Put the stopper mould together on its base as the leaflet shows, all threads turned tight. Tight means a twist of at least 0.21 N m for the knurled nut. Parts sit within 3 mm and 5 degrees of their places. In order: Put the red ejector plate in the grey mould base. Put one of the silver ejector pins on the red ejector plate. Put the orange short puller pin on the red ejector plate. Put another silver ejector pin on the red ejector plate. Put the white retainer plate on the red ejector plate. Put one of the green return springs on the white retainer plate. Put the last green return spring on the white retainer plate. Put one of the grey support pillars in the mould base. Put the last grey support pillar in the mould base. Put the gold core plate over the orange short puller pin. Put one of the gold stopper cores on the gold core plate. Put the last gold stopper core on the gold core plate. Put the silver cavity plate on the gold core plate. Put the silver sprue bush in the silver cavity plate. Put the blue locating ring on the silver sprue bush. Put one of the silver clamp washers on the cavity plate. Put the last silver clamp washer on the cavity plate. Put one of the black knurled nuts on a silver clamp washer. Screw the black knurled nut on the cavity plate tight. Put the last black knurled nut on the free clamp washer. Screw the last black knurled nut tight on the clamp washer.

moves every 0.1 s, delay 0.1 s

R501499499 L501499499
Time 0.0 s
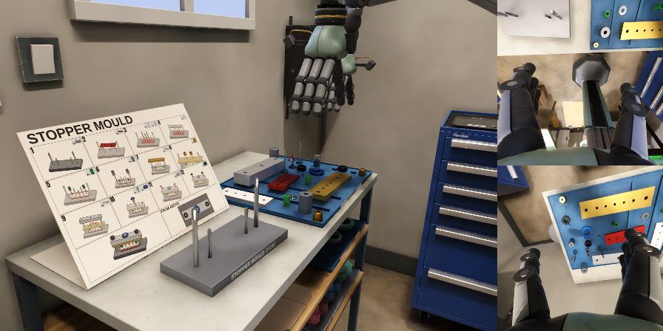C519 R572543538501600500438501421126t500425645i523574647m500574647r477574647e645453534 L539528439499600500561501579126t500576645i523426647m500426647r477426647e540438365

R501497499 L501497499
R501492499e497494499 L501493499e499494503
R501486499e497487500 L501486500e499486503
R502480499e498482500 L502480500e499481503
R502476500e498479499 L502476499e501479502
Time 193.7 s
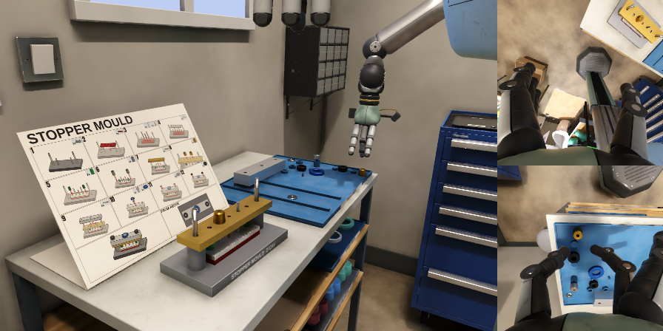C519 R595585538498600494458493410031t500475645i523602629m500524646r477603629e649462527 L511493347500600499516501599126t500576645i523426647m500426647r477426647e543406280

R502516500501501500500
R502509499
R501503499
R501500499
hold
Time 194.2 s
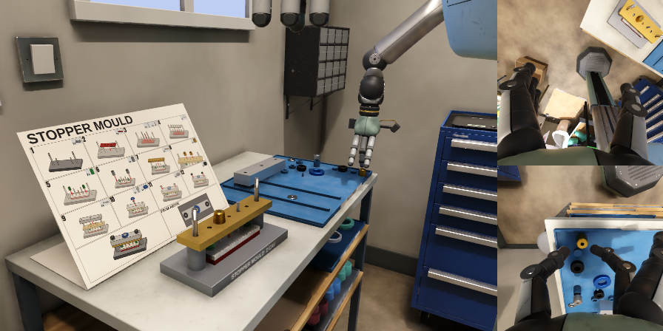C519 R595590538498600494457494410031t500475645i523602629m500524646r477603629e646463528 L511493347500600499516501599126t500576645i523426647m500426647r477426647e543406280

hold
hold
hold
R500499498
R500499497
R500499497
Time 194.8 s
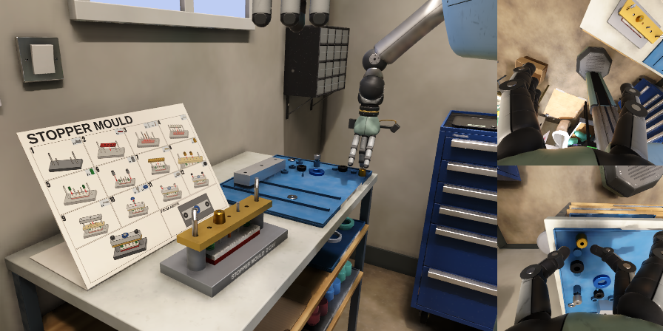C519 R595590538498600494457494410031t500475645i523602629m500524646r477603629e646463528 L511493347500600499516501599126t500576645i523426647m500426647r477426647e543406280

R501499498
hold
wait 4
R500505498
R499511496e484497508
R500514497e478492511
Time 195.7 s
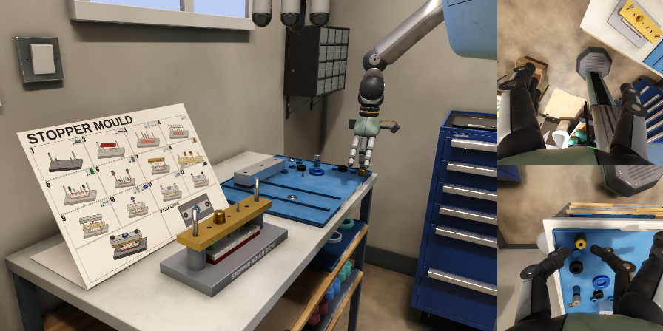C519 R594592537498600494457494410031t500475645i523602629m500524646r477603629e643463530 L511493347500600499516501599126t500576645i523426647m500426647r477426647e543406280

R500513498e480495509
R501509499e486497506
R501504499e490497504
hold
hold
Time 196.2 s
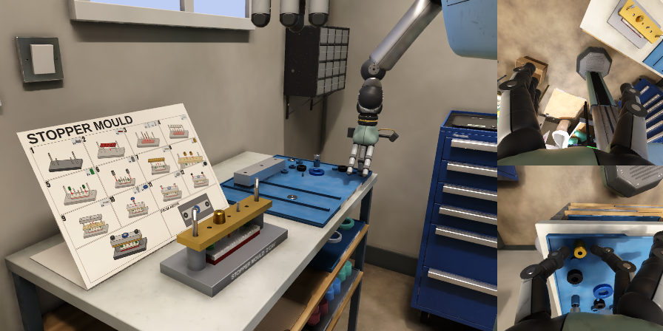C519 R594597537498600494457494410031t500475645i523602629m500524646r477603629e636461533 L510493347500600499516501599126t500576645i523426647m500426647r477426647e543406280

hold
R500499499
Rt500502500m500499500
Rt500505500m500495500
hold
